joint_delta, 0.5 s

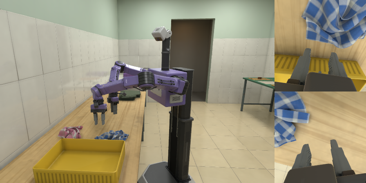R joints 110 24 65 103 -50 -84 88, 458 -46 143, 0 0 -100, 15 -99 0, 40. L joints 108 18 59 73 -45 -92 -42, 591 128 143, 2 14 -99, -89 45 5, 37. Torso joints 733. Base. Camera 718 1219 616, -33 -91 -24, -94 34 -1

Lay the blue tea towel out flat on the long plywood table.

R443418463412452590634495 L409459505379450537426496 B500500500
